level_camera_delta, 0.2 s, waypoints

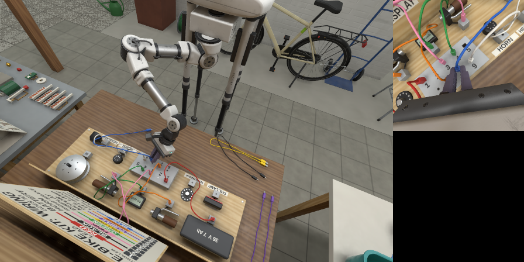R -133 767 355, -47 82 -33, -59 -1 81, 11. Base. Camera 1658, 7 83 56, 100 -9 0

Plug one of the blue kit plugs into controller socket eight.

R500502500500500500489 B500500500
